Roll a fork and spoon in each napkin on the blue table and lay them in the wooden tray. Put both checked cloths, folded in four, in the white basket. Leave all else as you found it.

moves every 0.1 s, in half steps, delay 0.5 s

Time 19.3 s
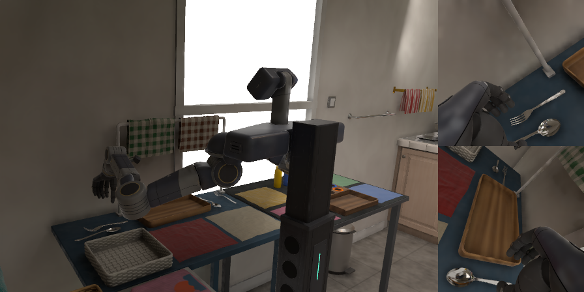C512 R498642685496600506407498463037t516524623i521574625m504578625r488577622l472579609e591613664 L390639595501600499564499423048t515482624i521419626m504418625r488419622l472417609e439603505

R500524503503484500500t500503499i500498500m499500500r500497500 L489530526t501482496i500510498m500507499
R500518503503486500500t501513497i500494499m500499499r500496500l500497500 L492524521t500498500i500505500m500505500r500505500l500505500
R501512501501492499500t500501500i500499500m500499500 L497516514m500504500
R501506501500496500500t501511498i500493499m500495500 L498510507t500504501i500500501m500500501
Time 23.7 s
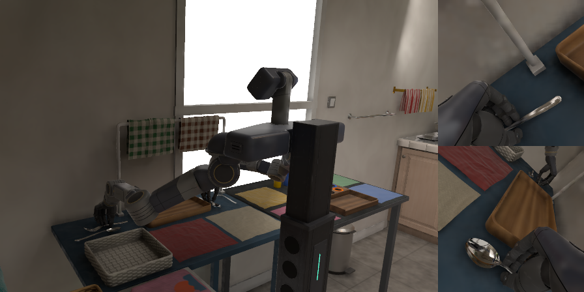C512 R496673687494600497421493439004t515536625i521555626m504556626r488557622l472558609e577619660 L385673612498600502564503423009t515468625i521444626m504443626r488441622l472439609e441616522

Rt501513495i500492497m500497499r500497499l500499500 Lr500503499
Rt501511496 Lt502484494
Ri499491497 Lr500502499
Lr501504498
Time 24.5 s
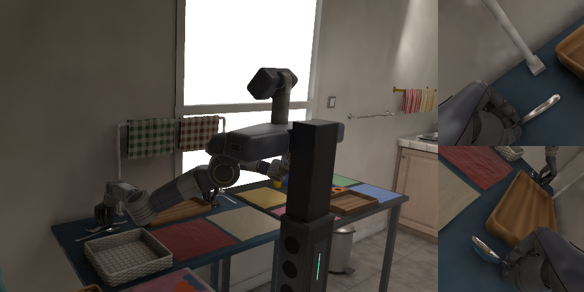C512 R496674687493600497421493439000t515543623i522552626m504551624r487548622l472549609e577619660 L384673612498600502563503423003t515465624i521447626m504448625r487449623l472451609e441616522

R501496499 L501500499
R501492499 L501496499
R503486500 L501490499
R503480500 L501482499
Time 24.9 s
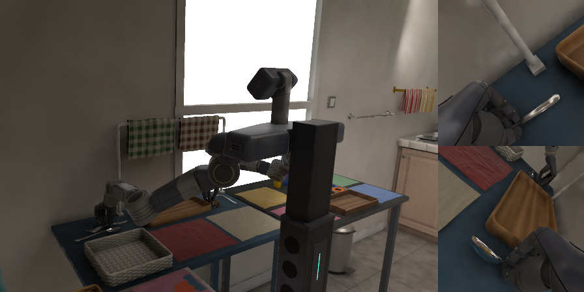C512 R496673687493600497421493439000t515543624i520551626m504550624r487547622l472549609e577619660 L384673612498600502563503423003t515465624i521447626m504448624r487449622l472451609e441616522

R504478499 L503476497
R504476499 L503474497
R504472499 L503468497m500502500r500499500l500496500
R504466499 L504460499i499507497
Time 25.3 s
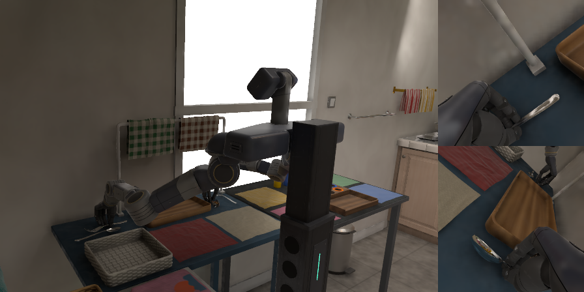C512 R496673687493600497421493439000t515543623i520551626m504550624r488547622l472549609e577619660 L384673612498600502563503423003t515465624i521447626m504448624r487450622l472451609e441615522

R506462497 L506452497e490478495
R507460496 L507450496t502491497i499508497r500499500e490476492
R506466495 L506456495e492480494
R504476496e504486507 L504468496
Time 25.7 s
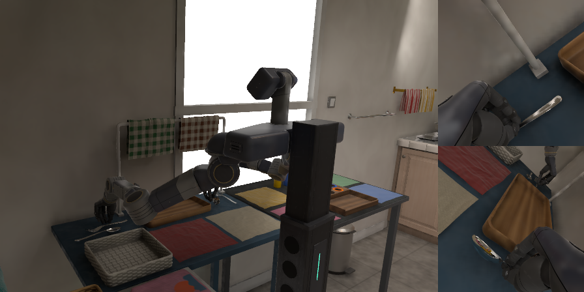C512 R496668687493600497421493439000t515543623i520551626m504550624r488547622l472549609e579618661 L385668612498600502564503423000t514458622i521450625m504449624r488453621l472451609e440614521

R501488499t501512496 L503484497t501498500i500504499m500499500r500499500
R501496499 Lt501501500i500502499
Li501502499
Lr500499500
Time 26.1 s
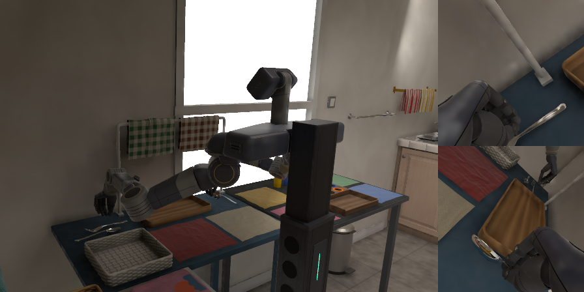C512 R497660687493600497421493439000t515543623i520551626m504550624r488547622l472549609e581616663 L385658611498600502564503423000t514458623i520450625m504450624r488451621l472447609e438609519

hold
Lt501498500i499502500
Lr500499500
Lt501501501i500498501m500501500
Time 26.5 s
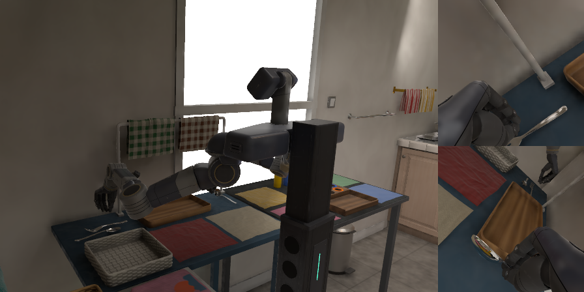C512 R497658687493600497421493439000t515543624i520552626m504550624r488547622l472549609e581615663 L386655611498600502564503423000t514460623i521450625m504449624r488450621l472447609e438608518

Lt500512503i500487503m501508490r501505496l501502499
Lt500529503i499467503m502513472r502515479l507511490
Lt500540501i497452499m502508458r503516459l510518471
Lt500540497i495463497m501500464r501507456l506512458
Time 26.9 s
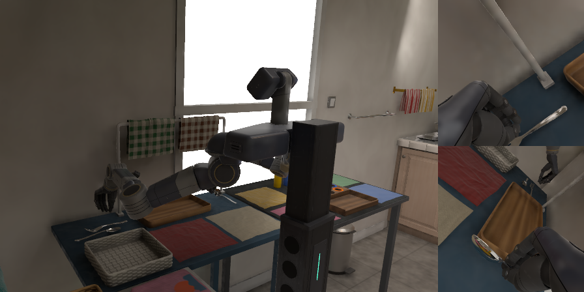C512 R497658687493600497421493439000t515543624i520552626m504550624r488547622l472549609e581615663 L386655611498600502564503423000t515460623i521449626m504449624r488449621l472447609e438608518

Li495478496r500495469l500502463
Lt500514497i497488496m500498494r499494486
Rt501511496i500492497 Lm500498497
Rt501511495 Lm500498497r500500498l500499497
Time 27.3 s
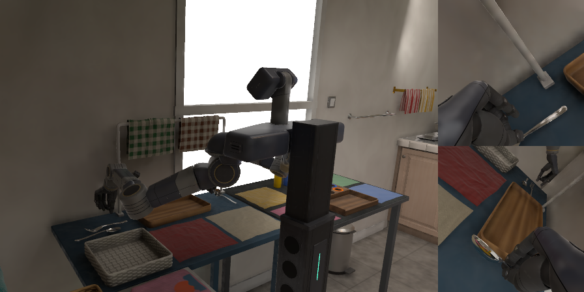C512 R497658687493600497421493439000t515543624i520552626m504550624r488547622l472549609e581615663 L386655611498600502564503423018t515478627i521430629m506461605r490460608l477454603e438608518

Lr500500499
Ri499491496 Ll500500499
Rt501512496i499492497
Ri499492497
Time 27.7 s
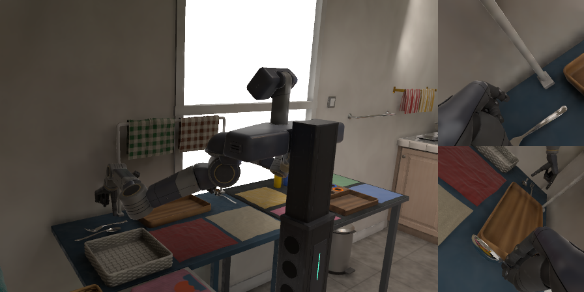C512 R497658687493600497421493439000t515543624i520552626m504550624r488547622l472549609e581615663 L386655611498600502564503423069t515511623i515398625m506458577r490460568l479461562e438608518

hold
hold
Ri499491496
hold
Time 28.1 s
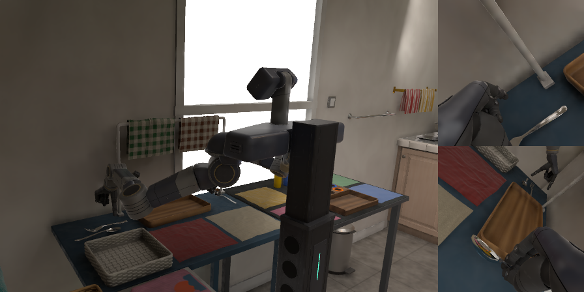C512 R497658687493600497421493439000t515543623i521551625m504550624r488547622l472549609e581615663 L386655611498600502564503423072t515512623i515394623m506456574r490460567l479461560e438608518

hold
hold
hold
Rt501513495
hold
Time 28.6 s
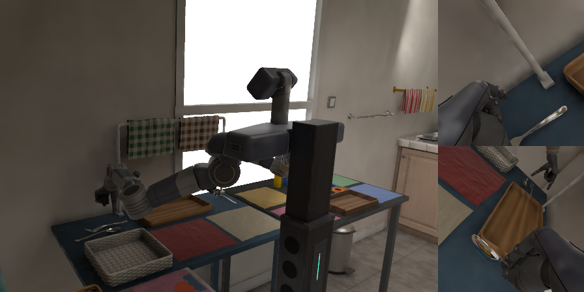C512 R497658687493600497421493439000t515543624i521551626m504550624r488547622l472549609e581615663 L386655611498600502564503423072t515512623i515394623m506456574r490460567l479461560e438608518

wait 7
Rr500497498 Lt500495502i499505502
L501500499t500492501i499510502
L500502497500498500500t500490501i500510502
Rr501499499 L499504499t500497501i500507501r500500499l500500499
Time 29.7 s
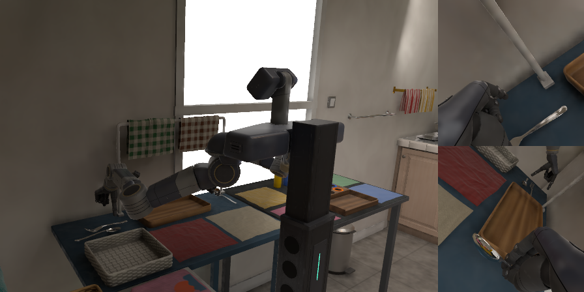C512 R497658687493600497421493439000t515543624i521551625m504550624r488547622l472549609e581615663 L386655611498600502564503423072t515512623i515394623m506456574r490460567l479461560e438608518

L499506499499498499500i500501500l501500500
L499508499499498499500t500493500i500507498
Rr500499500 L497508497500496500500i500510491
L497510497500496500500i500511489
L497510497499498499500t500495496i500507489
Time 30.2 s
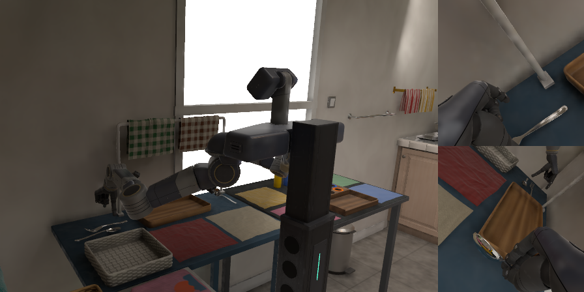C512 R497658687493600497421493439000t515543624i521551625m504550624r487546621l472549609e581615663 L385656611498600502564503423061t515506624i515403626m506456574r490460567l479461560e438609519

L497512497499498499500t500492489i501506489
Rr501498499 L497512497499496499500t501488483
L497510497t500490485i501507496
L497510497500498500500t501490491i501509499
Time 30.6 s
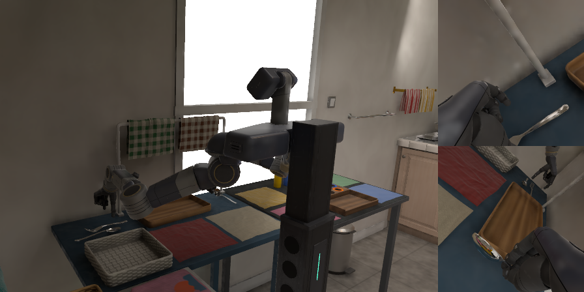C512 R497658687493600497421493439000t515543624i521551625m504550624r488546621l472549609e581615663 L385658611499600502566502425049t515498625i515412623m506456574r490460566l479461560e438609519

L499510499500498500500t501491497i501512500
L499510499t501488499i501510500
L499510499t501491500i501505500
L500510497i501503500
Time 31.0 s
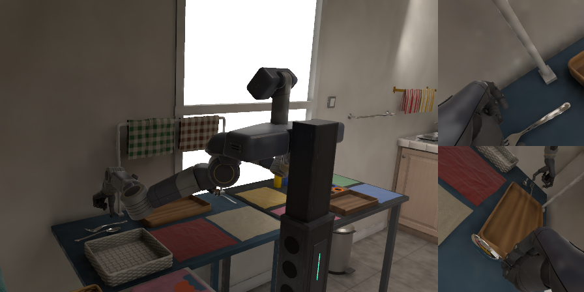C512 R497658687493600497421493439000t515544624i522551625m504550624r488547621l472549609e581615663 L384661610500600501567501426034t516488615i516422609m506456574r490460566l479461560e438610521

L501508499t500501500i500502499
L501510499t499505499i500505499m500500499r500499499l500500499
L501510499t500502500i500501500m500501500r500499500l499500500
L500512497t500500499i500501500
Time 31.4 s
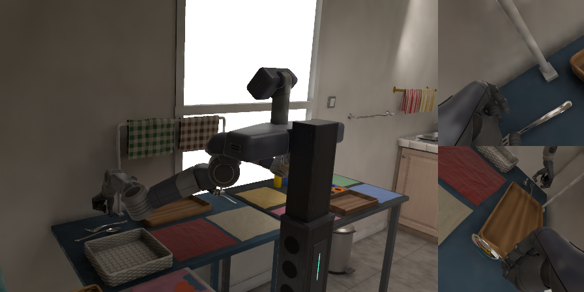C512 R497658687493600497421493439000t515544624i522551625m504550624r488547621l472549609e581615663 L383664610500600500568500427014t517474607i517434608m506456574r490460566l479461560e439611521

L500512497t501496499i501502499m500500499r500500499l500500499
L500510497t500498500i500499500m500499500r500500501l501500500
L500508500t500498499i500502499m500499499r500500499l501500499
L501508499t500498501i499498501m500500501r500500501l500500501
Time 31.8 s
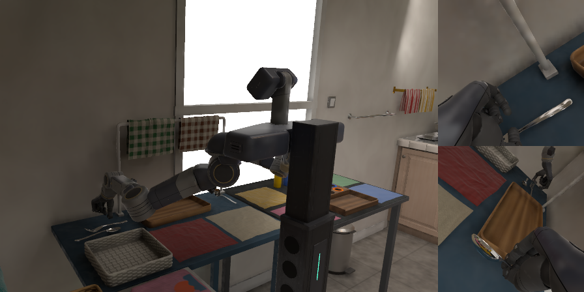C512 R497658687493600497421493439000t515544624i522551625m504550624r488547621l472549609e581615663 L382666610500600500568500427012t517474606i518438607m506456574r490460565l479461559e439612522

L501506499m500500501
L500504497l500500501
L501502499
hold
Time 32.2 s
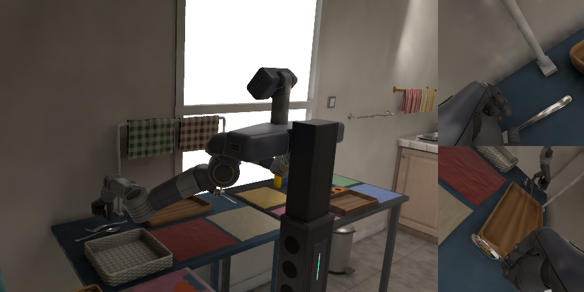C512 R497658687493600497421493439000t515544624i522551625m504550624r488547621l472549609e581615663 L382669610500600500568500427009t517471606i518438607m506457573r490460565l478461559e440613522

hold
hold
L501506499
L500516497
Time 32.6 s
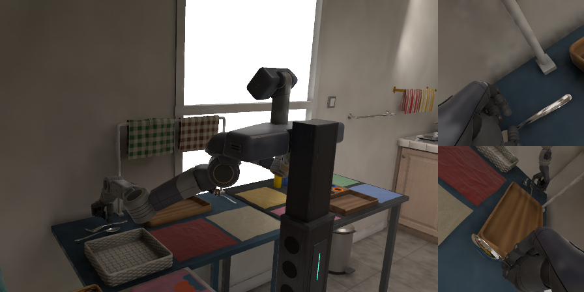C512 R497658687493600497421493439000t515544624i522551625m504550624r488547621l472549609e581615663 L382670610500600500568500427008t517469607i518437608m506456574r490460566l478461560e440614523

L500522497e501502507
L500522497
L502520496
L503516497
L503510500
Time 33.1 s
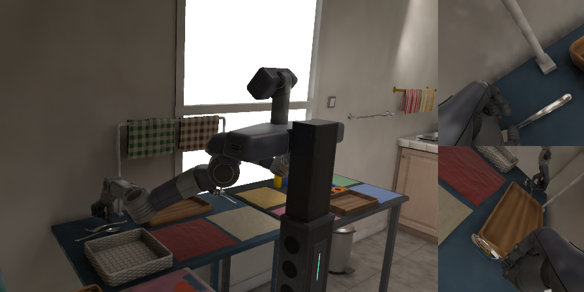C512 R497658687493600497421493439000t515544624i522551625m504550624r488547621l472549609e581615663 L382671610500600500568500427008t517469607i518436608m506456574r490460566l479461560e440614523

L503506500
hold
hold
Lt500496500i500504500
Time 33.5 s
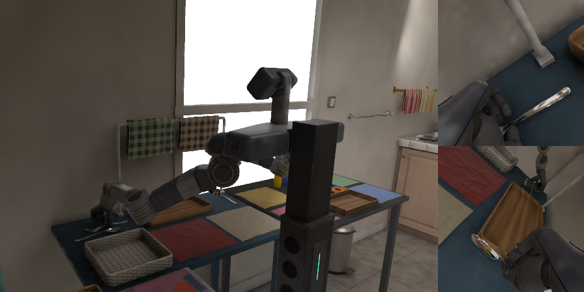C512 R497658687493600497421493439000t515544624i522551625m504550624r488547621l472549609e581615663 L381677609500600500568500427008t517469607i518436608m506456574r490460566l479461560e441616524

Lt500495500i500505500
hold
Li500505500
Li500505500
Lt500499500
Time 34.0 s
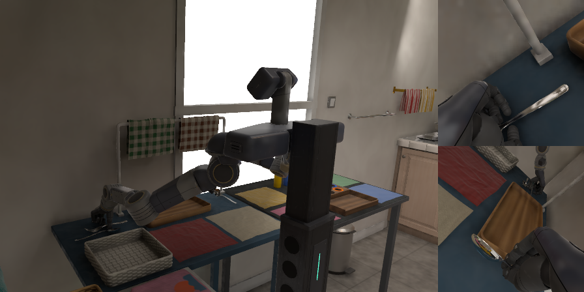C512 R497658687493600497421493439000t515544624i522551625m504550624r488547621l472549609e581615663 L381678609500600500568500427008t517469607i518436608m506456574r490460566l479461560e441616524

Lt500498500i500505500
Lt500502500i500501500
Lt500499498i500502498m500500499r500500499l500500499
Lt501498497i501503497m500500497r500500497l501500497
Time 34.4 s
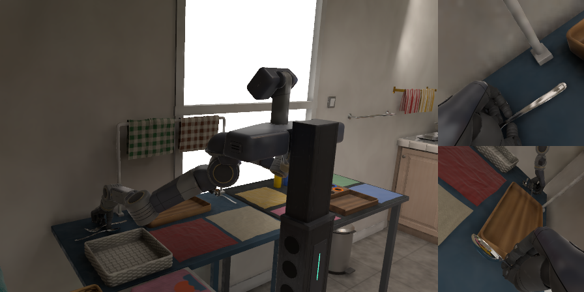C512 R497658687493600497421493439000t515544624i522551625m504550624r488547621l472549609e581615663 L381678609500600500568500427000t517464607i518442608m506456574r490460566l479461560e441616524

Lt501497498
Lt501497499i501503500m500500497r500500497
Li500502500m500500497r500500497l500500498
Lm500500497l500500498
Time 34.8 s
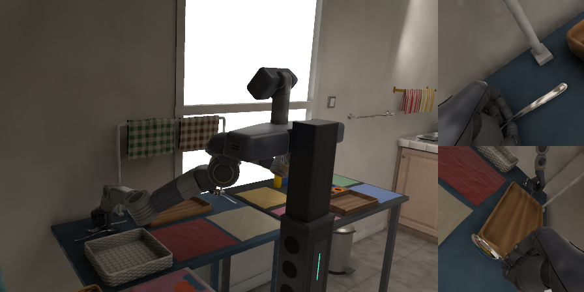C512 R497658687493600497421493439000t515544624i522551625m504550624r488547621l472549609e581615663 L381678609500600500568500427000t517464607i519445608m506456574r490460566l479461560e441616524

Lt500497499i500503499m500500497r500500497l500500498
Lm500500497r500500497l501499498
Lm500500497l500499498
L501496499t500498500i500502500r500499498
